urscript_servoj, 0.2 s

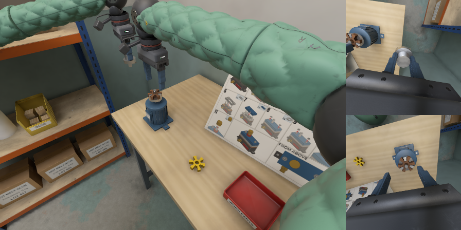R joints 96 -11 -88 84 -84 91 -92, 583 409 206, 0 -1 -100, -14 99 -1, 73. L joints 118 92 -106 118 94 -100 26, 559 605 236, 2 -1 -100, 0 100 -1, 33. Torso joints 621. Camera 378 -70 520, 36 63 -68, 86 -51 -2
servoj([1.6794, -0.1998, -1.5396, 1.4732, -1.4685, 1.5910, -1.6096]) # right
rq_move(86) # right
servoj([2.0655, 1.6013, -1.8456, 2.0582, 1.6453, -1.7434, 0.4620]) # left
rq_move(179) # left
set_torso([0.621])

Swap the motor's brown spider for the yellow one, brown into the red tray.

servoj([1.6767, -0.2111, -1.5415, 1.4648, -1.4757, 1.5827, -1.6073]) # right
servoj([2.0576, 1.5995, -1.8390, 2.0325, 1.6459, -1.7687, 0.4397]) # left
rq_move(255) # left
